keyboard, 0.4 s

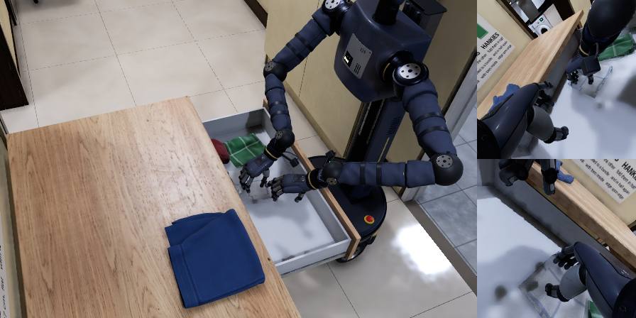R 149 1358 1090, -4 99 -10, -88 -8 -47, 45, tips 15 17 124, 21 77 126, 4 77 125, -13 78 122, -28 79 109. L 247 1244 966, -9 100 2, 95 9 -30, 75, tips 15 -13 124, 24 -124 115, 4 -81 125, -13 -81 122, -27 -83 109. Base. Camera 2046, 5 74 67, 100 -6 0

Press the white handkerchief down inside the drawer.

R> d1 f20 s1
